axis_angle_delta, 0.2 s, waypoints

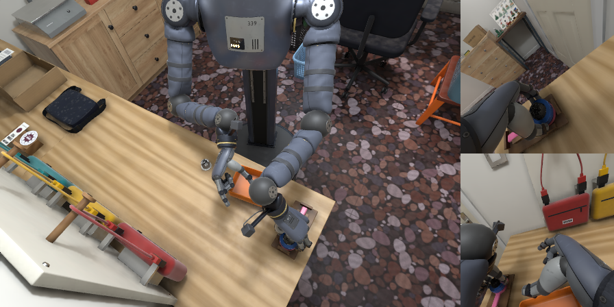R 569 60 140, 50 65 -58, 79 -61 0, 57, tips 15 -2 124, 15 96 126, 6 44 74, -10 40 66, -22 39 60. L 650 226 41, 1 -1 -100, -38 -93 1, 48, tips 14 -14 124, 24 -77 125, 6 -77 125, -10 -42 56, -22 -42 51. Base. Camera 866 192 871, -49 -22 -84, -23 97 -12

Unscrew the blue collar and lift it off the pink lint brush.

right position: 0.1 0.0 0.0; rotation: 0.25 -0.94 0.21 0.6; gripper: 5.6; thumb: 0.0 0.0 0.1; index: 0.0 0.0 0.0; middle: 0.0 0.0 0.0; ring: 0.0 0.0 0.0; little: 0.0 0.0 0.0
left position: 0.0 0.0 0.0; rotation: 0.01 0.02 1.00 33.4; gripper: 3.4; thumb: 0.4 -2.6 -0.5; index: -0.1 1.1 -0.2; middle: 0.0 1.2 -0.3; ring: 0.0 0.0 0.0; little: 0.1 0.1 0.1
base: 0.0 0.0 0.0
